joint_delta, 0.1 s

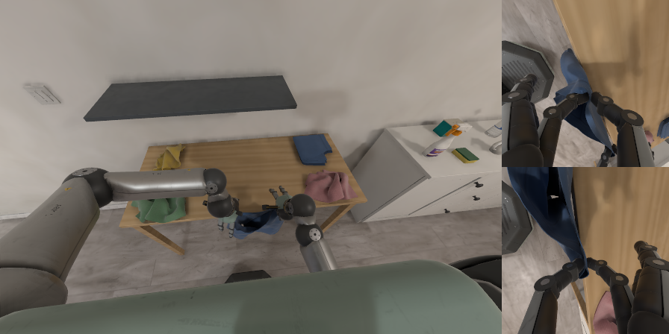R joints -21 2 -12 128 8 -82 3, 417 -157 90, 40 11 -91, 91 -2 40, 0, tips 0 -10 146, 23 78 145, 0 6 148, -23 87 142. L joints 65 24 -96 114 -77 -43 -31, 415 36 91, 28 -10 -96, 86 -42 29, 0, tips 0 16 145, 23 -77 146, 0 -1 145, -23 -87 142. Torso joints 829. Base. Head -6 52. Camera 128 -8 768, 61 -6 -79, -10 -99 0

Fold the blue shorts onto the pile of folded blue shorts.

R528487511471495492491500t500528482i500501500m500458469r500502499 L531487469464535533469500t500475487i500499500m500532475r500498498 B500500500 E500499
